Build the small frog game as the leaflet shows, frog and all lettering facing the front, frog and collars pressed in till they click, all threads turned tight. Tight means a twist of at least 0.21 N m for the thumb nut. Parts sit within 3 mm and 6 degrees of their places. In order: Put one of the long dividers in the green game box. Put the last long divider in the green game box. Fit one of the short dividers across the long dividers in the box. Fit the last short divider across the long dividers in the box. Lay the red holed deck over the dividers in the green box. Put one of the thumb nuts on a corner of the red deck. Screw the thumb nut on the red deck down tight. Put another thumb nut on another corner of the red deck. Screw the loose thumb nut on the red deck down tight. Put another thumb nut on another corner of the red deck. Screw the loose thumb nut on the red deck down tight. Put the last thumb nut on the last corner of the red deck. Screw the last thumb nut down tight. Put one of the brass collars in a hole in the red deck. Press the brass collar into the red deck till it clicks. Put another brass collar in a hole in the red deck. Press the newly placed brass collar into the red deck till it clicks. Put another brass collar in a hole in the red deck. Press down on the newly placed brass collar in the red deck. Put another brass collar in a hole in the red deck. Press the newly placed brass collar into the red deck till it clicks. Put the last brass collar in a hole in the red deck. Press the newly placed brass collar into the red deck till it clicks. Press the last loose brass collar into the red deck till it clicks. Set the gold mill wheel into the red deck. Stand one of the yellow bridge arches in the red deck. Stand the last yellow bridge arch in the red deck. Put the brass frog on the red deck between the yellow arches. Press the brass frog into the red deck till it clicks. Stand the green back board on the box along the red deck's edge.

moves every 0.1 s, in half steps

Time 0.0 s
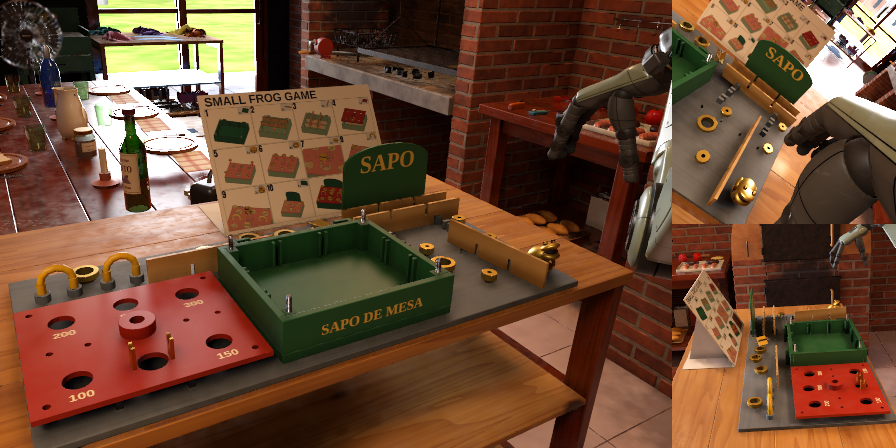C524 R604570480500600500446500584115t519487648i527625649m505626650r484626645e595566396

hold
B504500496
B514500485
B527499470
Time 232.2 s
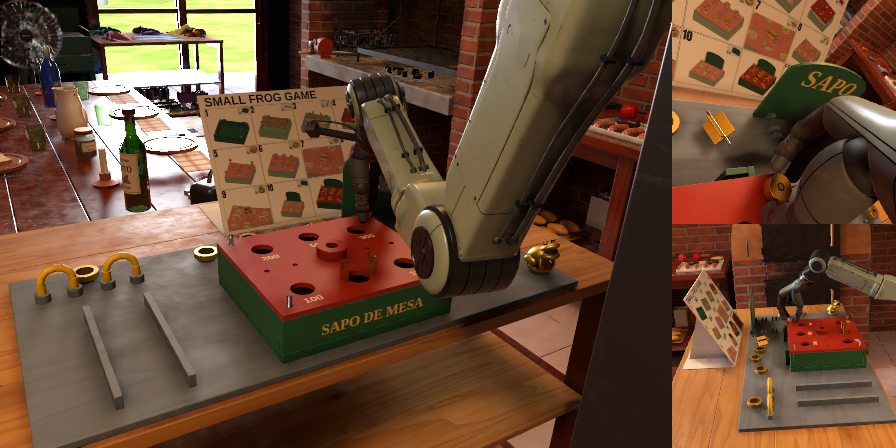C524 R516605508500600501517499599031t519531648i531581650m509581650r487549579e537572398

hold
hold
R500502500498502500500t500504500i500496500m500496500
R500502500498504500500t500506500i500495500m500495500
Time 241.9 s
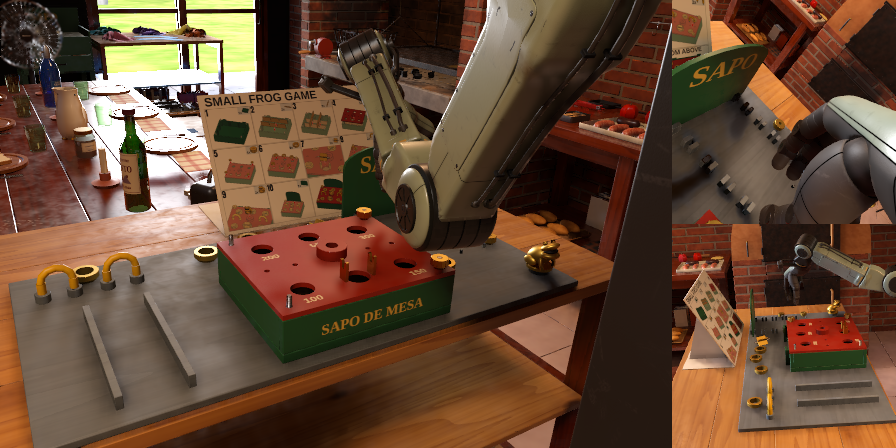C524 R530592512500600499572500570039t519527649i530585650m508585650r487548579e534566410

R555518515502466500500
R555518515502464500500
R555520515500464500500
R555518515500466500500
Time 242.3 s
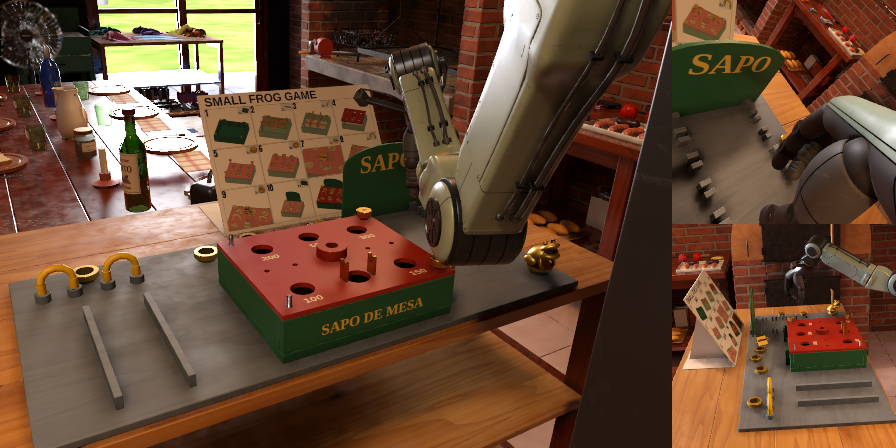C524 R544596516500600500547500588039t519527649i530585650m508585650r487548579e543568407

R555518515502466500500
R555518515502466500500
R555518515502466500500
R555518515502466500500
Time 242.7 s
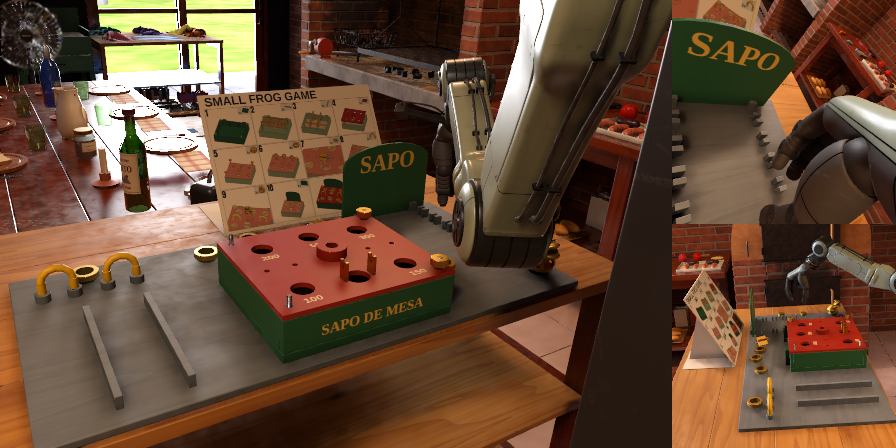C524 R556600520500600500522500598039t519527649i530585650m508585650r487548579e550568407

R555518515500466500500
R552518517500466502500
R552516517502466502500
R555518515502466500500
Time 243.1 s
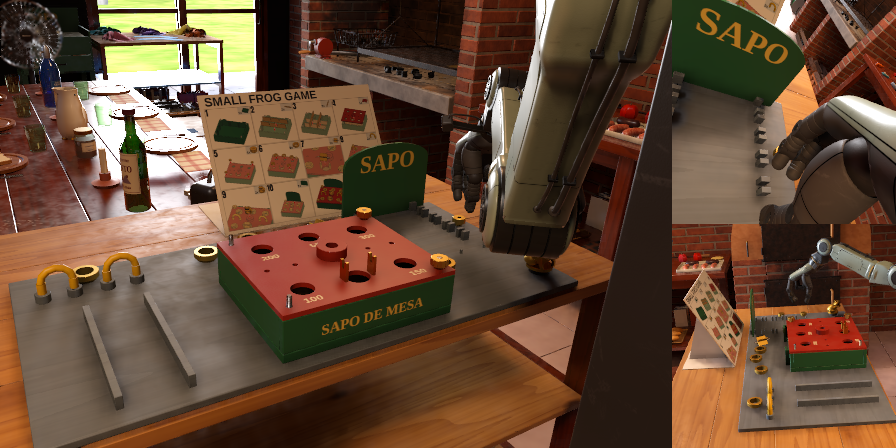C524 R568604523500600500495500600039t519527649i530585650m508585650r487548579e558566411

R555516515500466500500
R551516515500466500500
R547518514500468500500
R533534508500480500500
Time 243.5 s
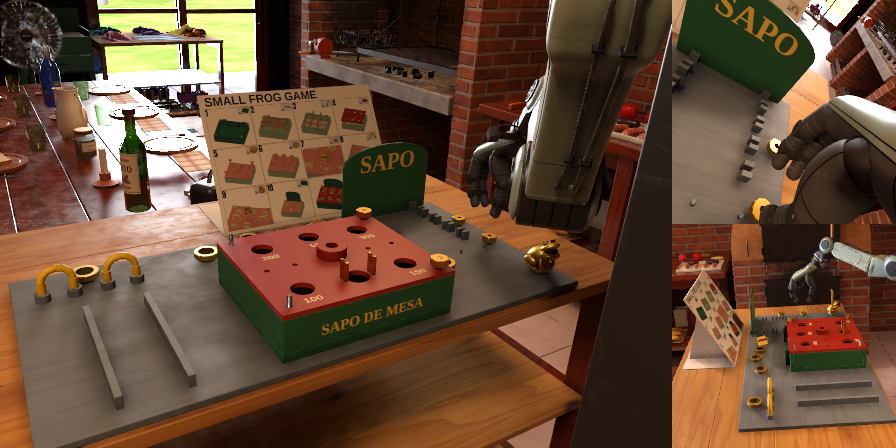C524 R579608527500600500469500595039t519527649i530585650m508585650r487548579e567559418

R518546504502492500500
R506544501
R500532500
R498518498500500498500
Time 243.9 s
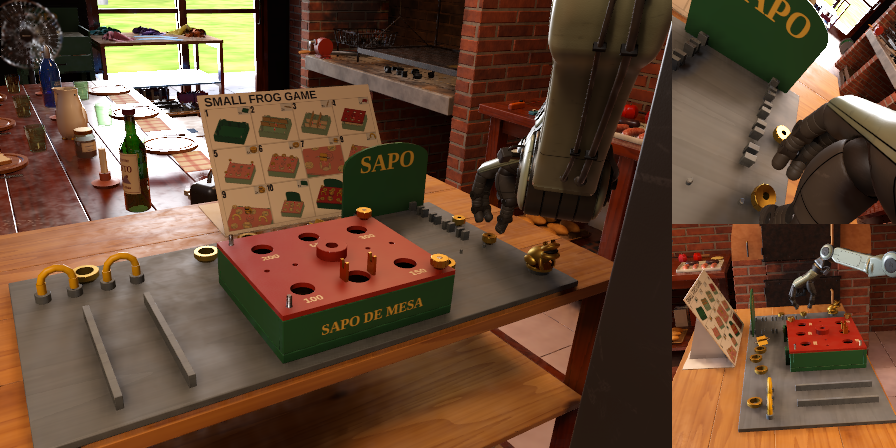C524 R581617528500600500465500594039t519527649i530585650m508585650r487548579e569558419

R500506500
R500500500500500500500
R500500500
R500502498t500502500i500497500m500498500
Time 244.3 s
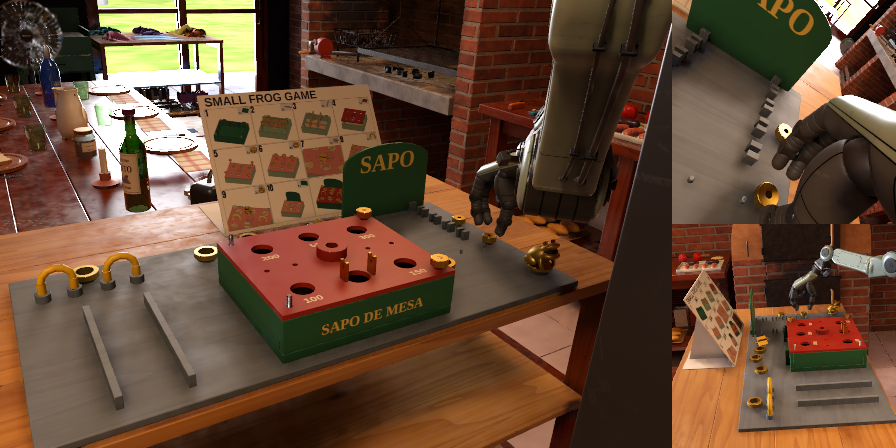C524 R581618528500600500465500594039t519527649i530585650m508585650r487548579e569558419

R500512498t500505500i500494500m500495500
R500522498i500494500m500495500
R500524500t500504500i500494500m500495500
R500520500t500504500i500494500m500495500
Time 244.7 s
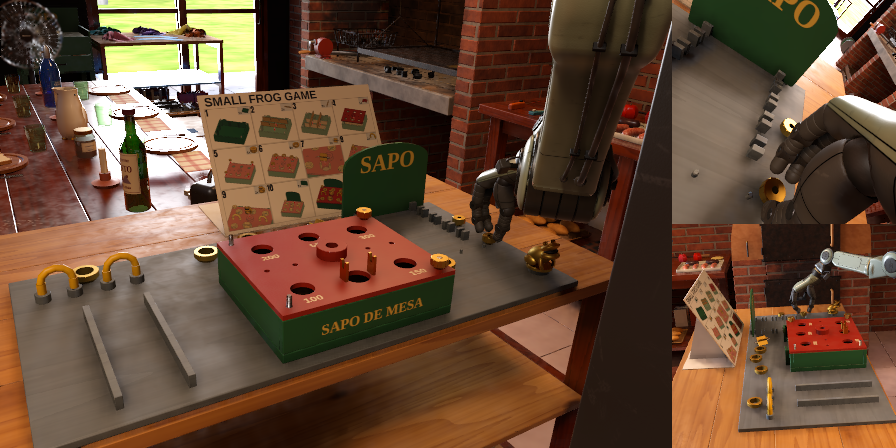C524 R582622527500600500465500594028t520532649i530578650m508579650r487548579e569558419

R500516500t500504500i500494500m500495500
R500512500t500504500m500494500
Rt500499500i500499499m500494500
Rt500502499i500496499m500499499
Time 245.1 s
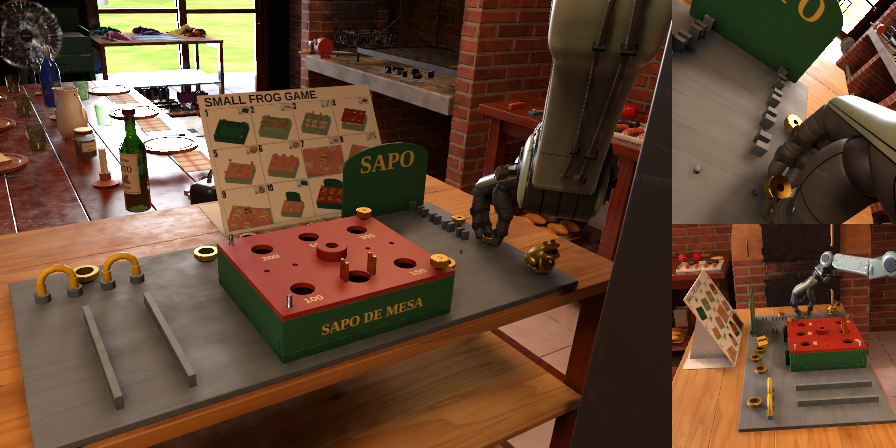C524 R581624527500600500465500594021t520534649i531575651m508574651r487548579e569558420

Rt500508498i500494498m500498498r500500499
Rt501513497i499493498m500497498r500500496
Rt501510498i499494499
Ri499495499r500500496
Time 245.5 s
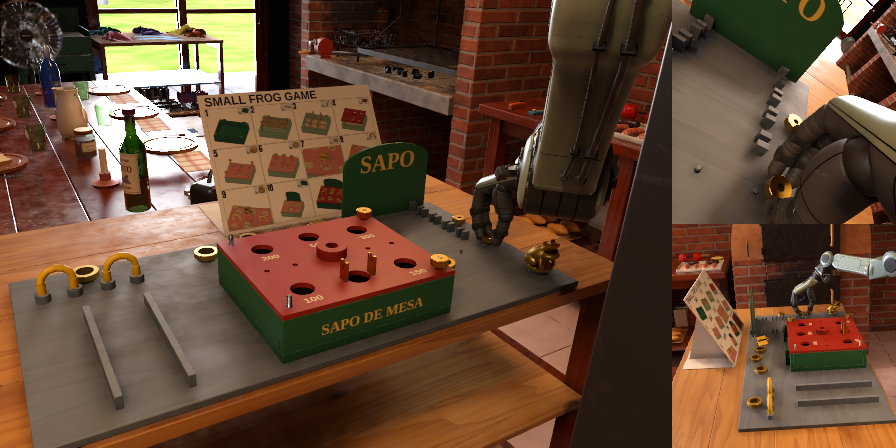C524 R581624527500600500465500594019t519535648i531573650m508574650r487549576e569558420

R500496500r500500497
R500476500i499494498r500500497
R500450500r500501497
R498422500
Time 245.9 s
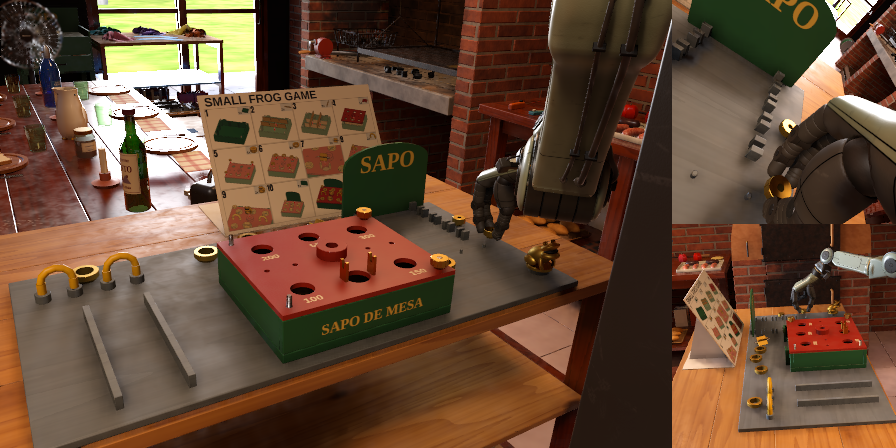C524 R582619527500600500465500594020t519535649i531573650m508574650r487549572e569558419

R492406497t502510497m500496498r500501497
R477416491500492500500t502512497i499493498m500495498r500501497
R460440485498484500500t502513497i498493498
R446466479498476502500r500501498
